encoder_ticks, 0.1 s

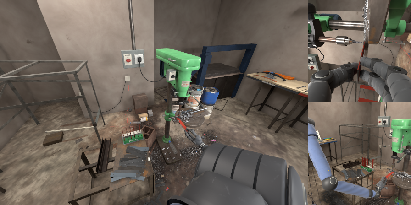R joints -24 35 21 62 13 47 -132, 487 -931 190, 97 -20 16, 16 -4 -99, 0, tips 0 -10 176, 15 9 177, -15 9 178. Torso joints 827. Base. Head -45 32. Camera 115 -73 1084, 60 -60 -53, -71 -71 0
1771,2451,2291,2756,2191,2580,541,0,0,-10,176,15,9,177,-15,9,178,827,0,0,2048,1535,2412

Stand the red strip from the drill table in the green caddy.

1736,2441,2303,2791,2200,2572,546,0,0,18,159,15,-12,166,-15,-14,166,827,0,0,2048,1537,2411
